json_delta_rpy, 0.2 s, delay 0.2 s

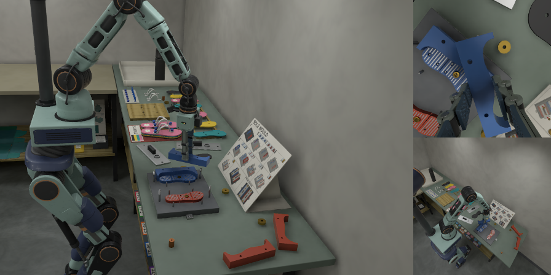R 444 -129 859, 5 6 -100, 55 83 7, 35. Base. Camera 96 -1467 1559, 27 87 -41, 96 -27 8

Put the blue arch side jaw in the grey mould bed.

{"arm": {"position": {"x": -12.1, "y": -17.2, "z": 0.7}, "rotation": {"roll": 0.1, "pitch": -0.1, "yaw": 8.0}, "grip": 0.17}}
